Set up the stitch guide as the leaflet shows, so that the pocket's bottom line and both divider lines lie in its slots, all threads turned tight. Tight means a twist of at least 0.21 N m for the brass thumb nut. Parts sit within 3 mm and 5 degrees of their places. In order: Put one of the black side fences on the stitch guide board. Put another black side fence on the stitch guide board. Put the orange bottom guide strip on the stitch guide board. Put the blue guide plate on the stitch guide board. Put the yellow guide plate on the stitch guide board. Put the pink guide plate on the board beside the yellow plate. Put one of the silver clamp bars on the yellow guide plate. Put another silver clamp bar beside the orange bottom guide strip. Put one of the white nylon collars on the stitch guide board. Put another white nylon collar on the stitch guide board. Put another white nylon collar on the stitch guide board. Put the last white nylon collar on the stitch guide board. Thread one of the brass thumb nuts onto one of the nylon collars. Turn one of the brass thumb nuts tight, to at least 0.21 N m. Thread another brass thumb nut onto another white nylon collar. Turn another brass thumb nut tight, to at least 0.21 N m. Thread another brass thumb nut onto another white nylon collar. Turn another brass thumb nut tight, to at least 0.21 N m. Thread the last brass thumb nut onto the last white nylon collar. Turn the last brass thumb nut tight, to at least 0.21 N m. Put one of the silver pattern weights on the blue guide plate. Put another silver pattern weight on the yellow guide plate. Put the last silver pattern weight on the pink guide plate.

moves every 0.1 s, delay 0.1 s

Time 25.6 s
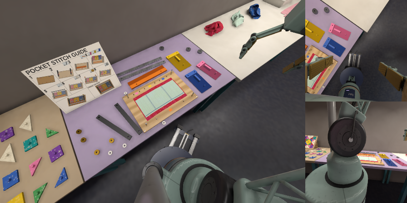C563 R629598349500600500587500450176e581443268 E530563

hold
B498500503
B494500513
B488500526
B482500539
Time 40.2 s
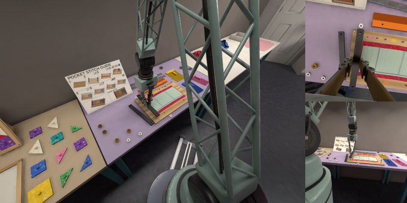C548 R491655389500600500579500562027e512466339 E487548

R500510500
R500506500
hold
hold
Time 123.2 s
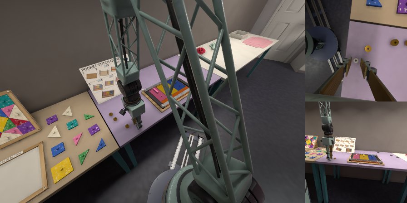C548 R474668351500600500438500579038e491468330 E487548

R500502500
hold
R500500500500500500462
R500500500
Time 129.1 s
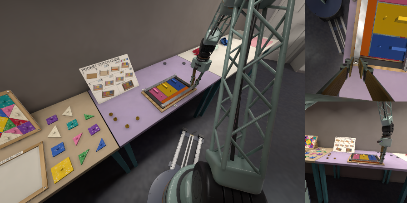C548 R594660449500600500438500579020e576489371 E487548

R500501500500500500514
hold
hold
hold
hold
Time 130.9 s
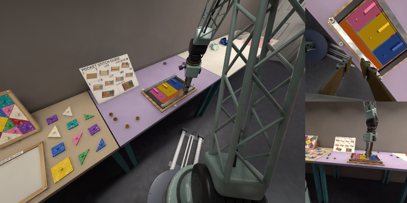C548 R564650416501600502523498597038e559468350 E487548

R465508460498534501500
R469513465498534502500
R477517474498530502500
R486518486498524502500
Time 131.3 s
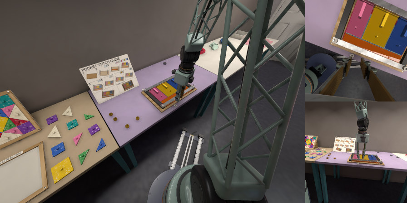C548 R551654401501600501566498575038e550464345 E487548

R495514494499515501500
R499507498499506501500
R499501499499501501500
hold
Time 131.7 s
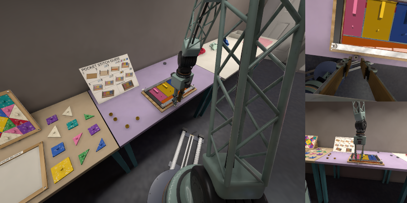C548 R548658398501600500579499562038e548466348 E487548

hold
R501509499
R501517498
R501523498
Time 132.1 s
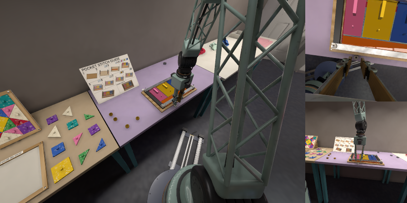C548 R548660398500600500579500562038e549467349 E487548

R500521498
R500518500
R500513500
R500507500
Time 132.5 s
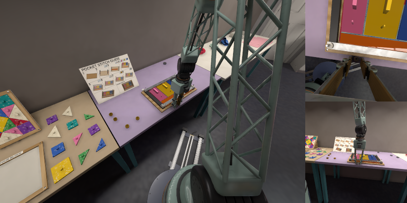C548 R548669397500600499579500562038e549473357 E487548

R500502500
hold
R500500500500500500462
hold
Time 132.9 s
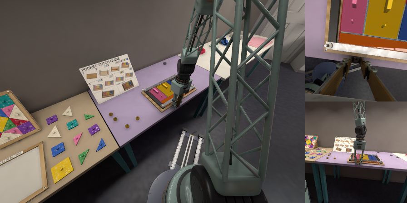C548 R548670397500600500579500562038e549474358 E487548

R500500500
hold
hold
hold
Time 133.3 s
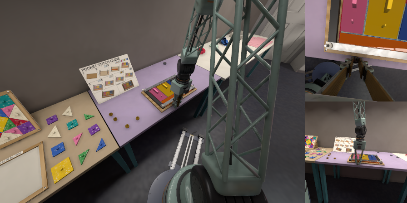C548 R548670397500600500579500562021e549474358 E487548

hold
hold
R500491500
R500480502
R501467510
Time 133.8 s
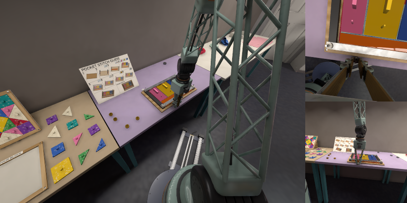C548 R549667397500600500579500562020e549473357 E487548

R503462522
R504467535
R505476546
R506486553
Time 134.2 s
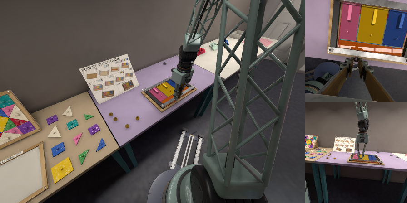C548 R550653408500600499579501562020e549467349 E487548

R507491555
R507496555
R507497555
R507499556
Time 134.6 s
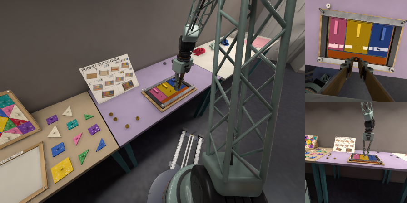C548 R552649430500600498579502562020e551472356 E487548

R507500555
R506501555
R506501555
R506502556
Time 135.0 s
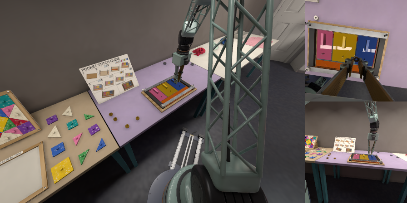C548 R555649453500600497579502562020e552482368 E487548

R507502556
R507502556
R507502554
R506504550
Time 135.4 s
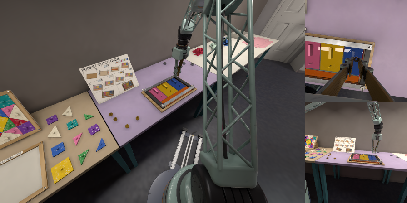C548 R557649476500600497579502562020e554495380 E487548

R505505543
R504508531
R503508519
R502506509
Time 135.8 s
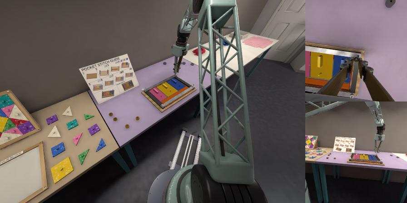C548 R559651492500600498579502562020e555508390 E487548

hold
R500500500
hold
R500501500
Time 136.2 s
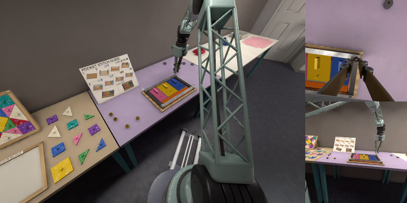C548 R559652493500600500579500562020e555509390 E487548

hold
hold
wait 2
R500502500
R500503500
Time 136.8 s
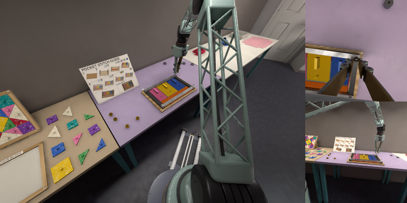C548 R559652493500600500579500562020e555509391 E487548

R500504500
R500505500
R500506500
R500508500
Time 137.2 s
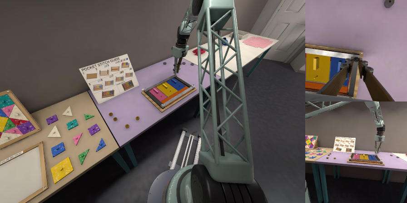C548 R559654493500600500579500562020e555510391 E487548

R500511500
R500516500
R500514500
R500508500
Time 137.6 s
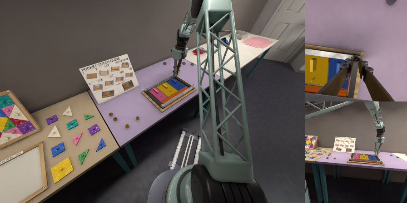C548 R559659493500600499579501562020e555512393 E487548

hold
R500502500
hold
hold
R500502500499500500513
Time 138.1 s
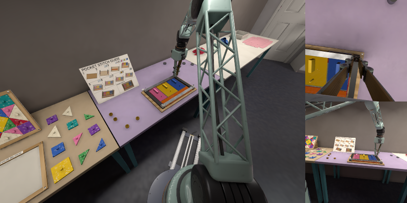C548 R559660493500600500579500562020e555513393 E487548

hold
hold
R500499500
R500494500
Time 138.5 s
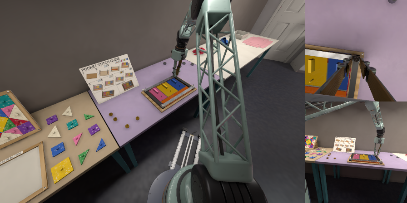C548 R559660493500600499579501562033e555514393 E487548

R500485500
R496475498
R488468494
R476472487500500500504
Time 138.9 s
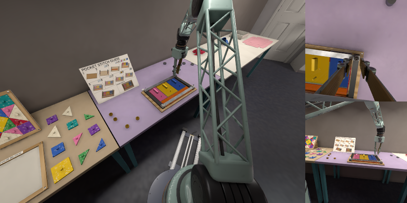C548 R559655493500600499579501562034e555511391 E487548

R463482480
R454495475
R451499473
R452499473
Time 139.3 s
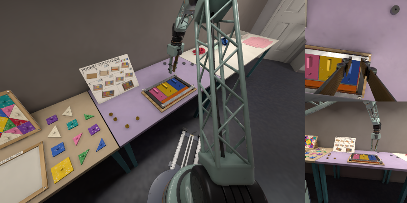C548 R545647485500600500579500562038e547501384 E487548

R451499473
R452500475
R452500474
R452501474
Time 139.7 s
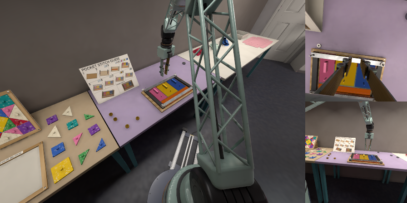C548 R525647474501600500579499562038e535494378 E487548

R451500473
R452501474
R452502474
R453505474
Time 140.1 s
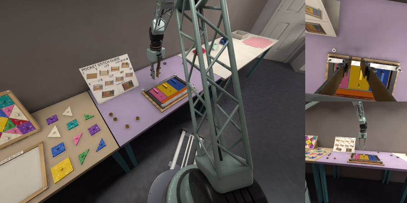C548 R505647463501600500579499562038e524489372 E487548

R452508475
R456514477
R463518480
R475520486500500501500
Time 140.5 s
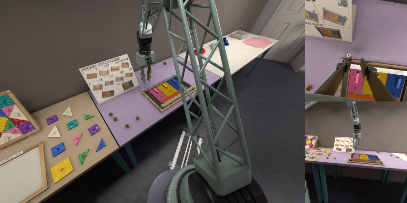C548 R485650452501600500579499562038e512488368 E487548

R486519492
R495513498
hold
R500501500
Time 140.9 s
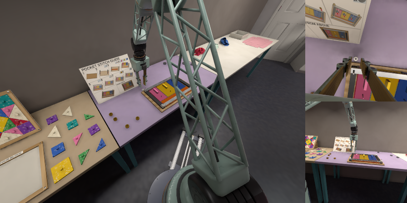C548 R478658448501600500579499562038e507491368 E487548

hold
hold
hold
R501509498
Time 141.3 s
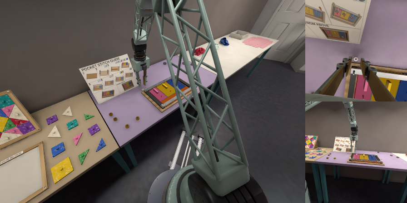C548 R478658448500600500579500562038e507491369 E487548

R502517497
R502523497
R501522499
R500518500
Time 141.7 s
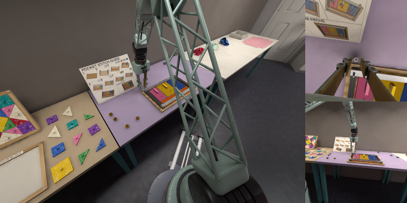C548 R478665447500600500579500562038e506494371 E487548

R500514500
R500506500
hold
hold
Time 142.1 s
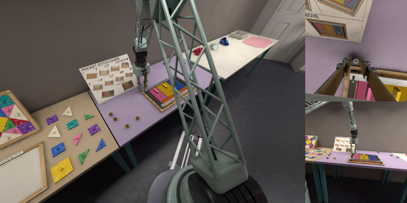C548 R478670447500600500579500562038e506497374 E487548

R500500500500500500462
hold
hold
hold
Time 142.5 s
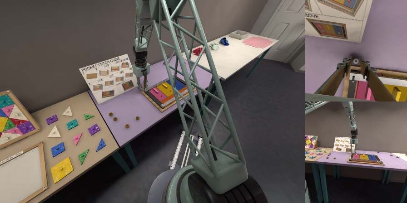C548 R478670447500600500579500562031e506497374 E487548

hold
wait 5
R499499500
hold
hold
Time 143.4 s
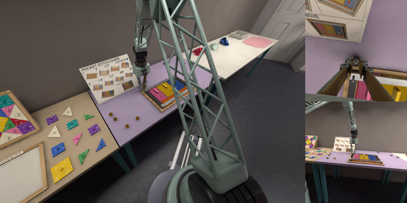C548 R478670447500600500579500562020e506497374 E487548

hold
R500493500
R500484500
R500471500
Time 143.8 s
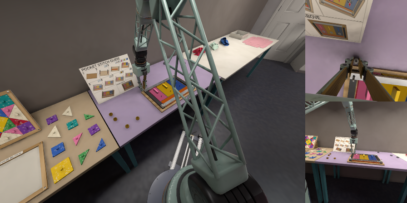C548 R478668447500600500579500562020e506497373 E487548

R501463498
R506460492
R511464486
R515480480
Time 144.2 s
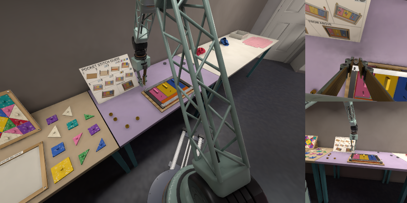C548 R480653445500600501579500562020e508488366 E487548

R516494478
R512506483
R507508490
R503507496
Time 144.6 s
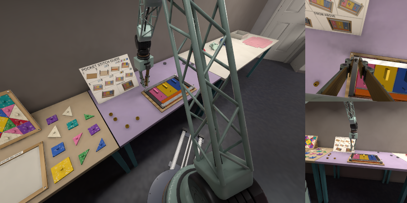C548 R485651438499600501579500562020e512481360 E487548

hold
R500500500
hold
hold
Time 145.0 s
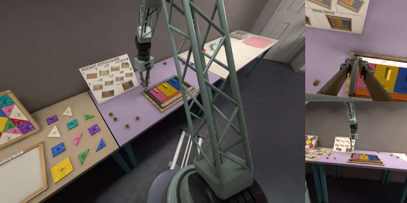C548 R485652437500600500579500562020e512482361 E487548

R500501500
R500502500
R501504500
R501505500
R500506500
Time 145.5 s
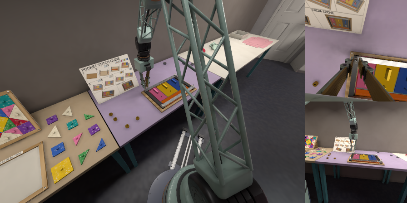C548 R486653437500600500579500562020e512482361 E487548

R500508500
R500512500
R500516500
R500513500
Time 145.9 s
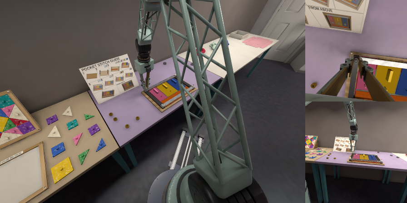C548 R486656437500600500579500562020e512484363 E487548

R500508500
hold
hold
hold
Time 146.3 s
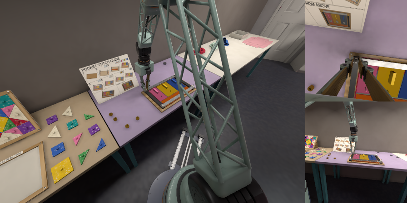C548 R486660437500600500579500562020e511486365 E487548

hold
R500500500500500500513
hold
hold
